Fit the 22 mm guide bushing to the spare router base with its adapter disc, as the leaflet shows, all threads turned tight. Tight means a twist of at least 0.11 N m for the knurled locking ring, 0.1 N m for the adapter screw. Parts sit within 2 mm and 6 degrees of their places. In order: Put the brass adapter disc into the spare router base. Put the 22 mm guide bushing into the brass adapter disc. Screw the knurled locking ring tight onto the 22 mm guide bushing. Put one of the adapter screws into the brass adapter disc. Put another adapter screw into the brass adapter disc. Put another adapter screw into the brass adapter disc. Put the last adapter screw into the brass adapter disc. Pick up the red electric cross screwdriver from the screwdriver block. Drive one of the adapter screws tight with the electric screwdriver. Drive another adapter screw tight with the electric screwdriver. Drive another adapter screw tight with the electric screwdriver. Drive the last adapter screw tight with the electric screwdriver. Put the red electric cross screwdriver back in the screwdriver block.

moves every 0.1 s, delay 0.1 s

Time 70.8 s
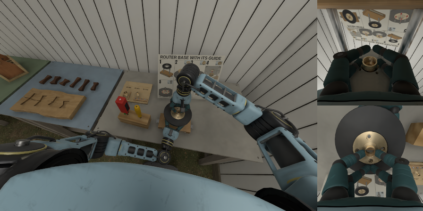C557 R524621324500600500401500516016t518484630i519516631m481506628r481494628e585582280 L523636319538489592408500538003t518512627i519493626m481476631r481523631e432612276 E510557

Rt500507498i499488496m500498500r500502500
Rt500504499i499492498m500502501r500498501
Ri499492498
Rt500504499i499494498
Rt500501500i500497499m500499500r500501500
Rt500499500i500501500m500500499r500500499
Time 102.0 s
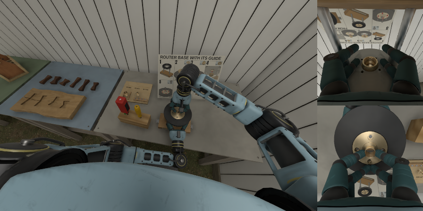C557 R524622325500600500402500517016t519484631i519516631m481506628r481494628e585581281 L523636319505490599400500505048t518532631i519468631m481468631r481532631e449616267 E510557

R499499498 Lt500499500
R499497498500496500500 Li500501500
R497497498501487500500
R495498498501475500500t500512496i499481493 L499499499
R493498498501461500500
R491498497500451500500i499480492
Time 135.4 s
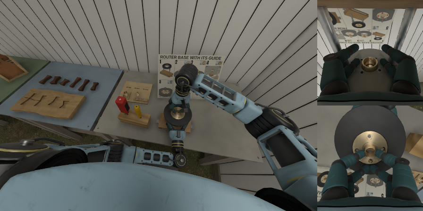C557 R522621324500600500402500478017t519483630i519517631m481506628r481493628e584579282 L523635319505489599400499505046t518531631i519469631m481468631r481531631e449615267 E510557

R495499496500464500500t500507498i499489496m500497498r500503498
R497499498500477500500t500504499i499492498m500500499r500500499
Ri499492498
R499500499i499492498r500500501
Rt500505498i499490497m500498500r500502500
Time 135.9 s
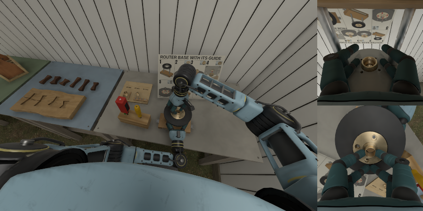C557 R521621324500600500414500448017t519484631i519517631m481507628r481492628e584578283 L523636319505489599400499505046t518531631i519469631m481468631r481531631e449615267 E510557

Rt500506498i499488496m500496499r500504499
Rt500508497i499486495m500494498r500505498
Rr500505498
Rt500503499i500494498m500498499r500502499
Rt500499500i500501500m500501500r500499500
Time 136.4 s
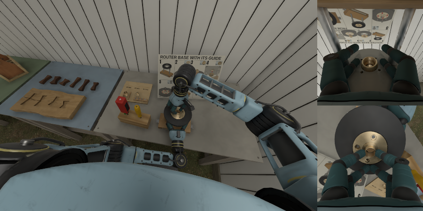C557 R521621324500600500414500448017t519484630i519517631m481506628r481493628e584578283 L523636319505489599400499505046t518531631i519469631m481468631r481531631e449615267 E510557

Rt500497500i500503500m500504500r500497500
Rt500495500i500505500m500506500r500495500
Rt500493500i500506499m500512501r500489501
Rt500496501i500504500m500512503r500489502
Ri500502500m500510503r500490502
Rm500507502
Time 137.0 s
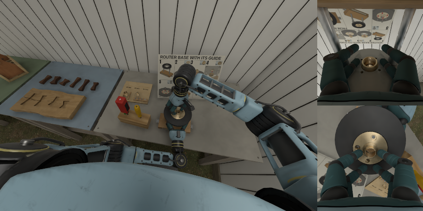C557 R521621324500600500414500448030t519477631i519523631m481517630r481482630e584578283 L523636319505489599400499505046t518531631i519469631m481468631r481531631e448615267 E510557

R499499498500492500500r500496501 L499499500500504500500
R497498497500481500500 L498499500500511500500
R495498495500464500500 L498499500500517500500
R493498493500449500500 L496500500500520500500
R493499491501437500500 L496500499500521500500e464492521
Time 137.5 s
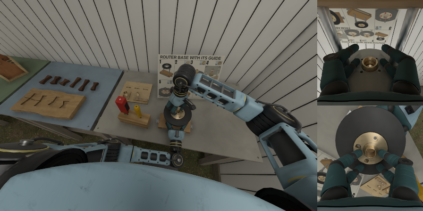C557 R520621323500600500428500430030t519477631i519524631m481522631r481477631e584576284 L523635319516490598401499516046t518531631i519469631m481468631r481531631e441615270 E510557

R495500489500431500500 L496500499500521500500
R497499488500428500500 L498500499500517500500
R500499487500428500500
R501499487500428500500
R504500488500428500500 Lr500501500
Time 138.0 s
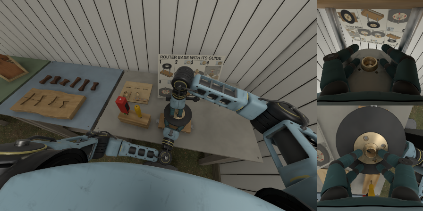C557 R519621319500600500513500401030t519477631i519524631m481523631r481477631e587572284 L523636319537490592407500537046t518531631i519469631m481468631r481530631e432612276 E510557

R506500489500428500500 Lr500502500
R507500491500427500500
R509500492500427500500
R510499494500428500500
R510500496500433500500 Lr500502500
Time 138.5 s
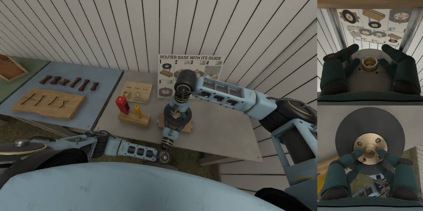C557 R521621316500600500589500455030t519477631i519524631m481523631r481477631e591568283 L523636319538490592408499538046t518531631i519469631m481468631r481530631e432612276 E510557

R509500498500441500500
R506500499500457500500
R503500499500475500500 Lr500503500
R501500499
hold
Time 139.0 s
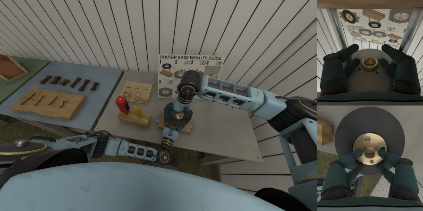C557 R524621315500600500598500518030t519477631i519524631m481523631r481477631e593566282 L523636319538490592408499538046t518531631i519469631m481468631r481531631e432612276 E510557

hold
hold
Rt499503500i500498500m500498500r500502500 Lt500497500i500502500m500503500r500499500
Rt499506500i500489500m500490500r500510500 Lt500488500i500512500m500512500r500488500
Lt500488500m500512500
Rt500506500i500495500m500495500r500505500 Lt500498499i500502499m500503499r500497499
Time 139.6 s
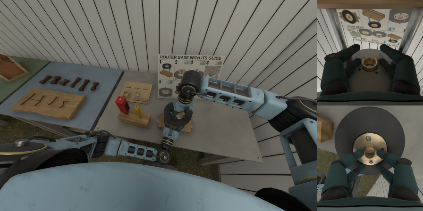C557 R524621315500600500598500519019t518481631i519517631m481516631r481484631e593566282 L523636319538490592408499538030t518522632i519477631m481474632r481524631e432612276 E510557

Rt500502499 L499499499t500498498i500504498m500507498r500495498
Rt500506498i500492497m500495498r500505498 Lt500495498i500509497m500513496r500488496
Rt500509496i500485494m500488495r500512495 Lt500491497i500514496m500517495r500484495
Rt500511496i500483493m500486494r500514494
hold
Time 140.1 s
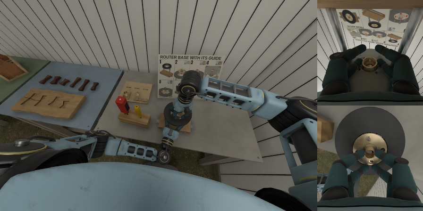C557 R524621315500600500598500519017t518483631i519516631m481507628r481493628e593566282 L523636319538490592408499538011t518515628i519488627m481475631r481523630e431612276 E510557

Rt500512496i500483493m500493497r500507497 Li500502499
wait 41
R499499498500507500500
R497499498500518500500
R494499499500534500500
R492499500500549500500
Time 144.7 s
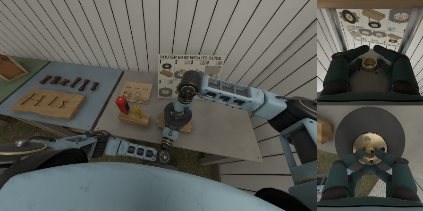C557 R524621315500600500600500509016t518483631i519516631m481506628r481494628e593567282 L523636319538490592408499538008t518514628i519490626m481475631r481523630e431612276 E510557

R490499501500560500500
R489500502500567500500
R490500503500569500500
R490500504500570500500
R491499505500569500500
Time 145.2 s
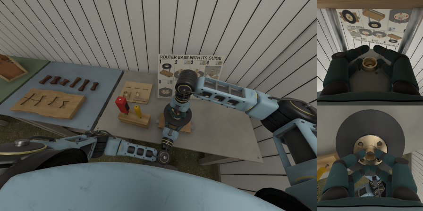C557 R521621316500600500575500434015t518485631i519516631m481506628r481494628e589570283 L522636318538490592408499538008t518514628i519490626m481476631r481523630e431612276 E510557

R492499507500569500500
R494499508500569500500
R495499509500570500500
R497499510500570500500
R499500510501570500500
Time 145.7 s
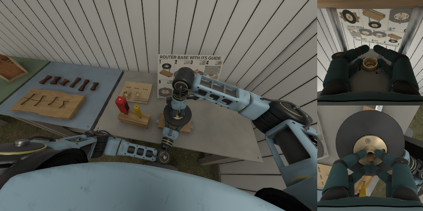C557 R519621320500600500492500400014t518485630i519516631m481506628r481494628e585574284 L522636319538490592408500538008t518514628i519490626m481477631r481524631e431612276 E510557

R501500510501569500500
R503500509501569500500t500508497
R506499508500569500500
R508499506500570500500
R509500504500565500500
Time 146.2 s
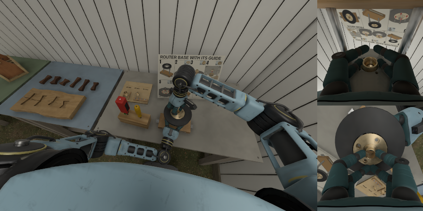C557 R521621323500600500415500447016t518484631i519517631m481506628r481494628e585577283 L523636319538490592408500538008t518514628i519490626m481476631r481524631e431612276 E510557

R509500502500557500500
R507502500500541500500
R504505499i500481492
R502505497
R500505497500503499500
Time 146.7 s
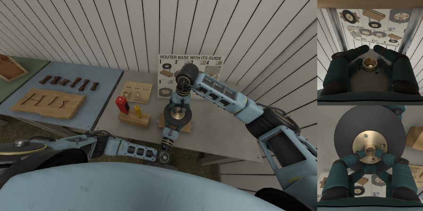C557 R524622325500600500400500507015t518485630i519516631m481506628r481494628e585580281 L523636319538490592408499538008t518514628i519490626m481476631r481524631e431612276 E510557

R500504497500501499500
hold
hold
hold
hold
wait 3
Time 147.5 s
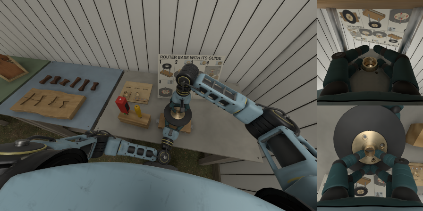C557 R524622325500600500400500509015t518484630i519516630m481506628r481494628e585580281 L523636319538490592408499538008t518514628i519490626m481476631r481523631e431612276 E510557

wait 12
Ri499483493
Ri499483493
Ri499483493
Ri499483493
Ri499483493
Ri499483493
Ri498483493
Ri498483493
Ri498483493
Ri498483493
Ri498482493
Ri498482493
Ri498483493
Ri498483493
Ri498483493
Ri498482493
Ri498482493
Ri498482493
Ri498483493
Ri498483493
Ri498483493
Rt501509497i498482493
Ri498482493
Ri498482493
Ri498483493
Ri498483493
Ri498482493
Ri498482493
Ri498482493
Rt501508498i498486495m500495498r500505498 Lt500499500i500502500m500518495r500483495
R500503497t500503499i499495498m500498499r500502499 Lt500494498i500509496m500526490r500475490
R500501497t500499500i500501500m500501500r500499500 Lt500491496i500514493m500530487r500470487
R500499497t500497500i500503500m500503500r500497500 Lt500492496m500531486
R500498498t500495500i500504500m500505500r500495500 Li500507496r500470486
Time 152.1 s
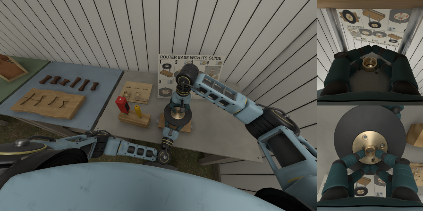C557 R524622324500600499400500509019t518483630i519518630m481508628r481492628e585580281 L523636319538490592408499538000t518509626i519497624m481476631r481523631e431612276 E510557

R500497498t500492501i500507501m500511502r500489502 Lt500500501i500499500m500523491r500478491
R499497499t500495500i500507500m500512502r500488502 Lt500506503i500491504m500514496r500487496
Ri500503500m500511502r500490502 L500500499500495500500t500513504i500481506m500503499r500498499
Rm500507502r500493502 L501500498500489500500t500509503i500487505m500507498r500494498
Ri500499500 L501500498500484500500t500497499i500504499m500520494r500481494
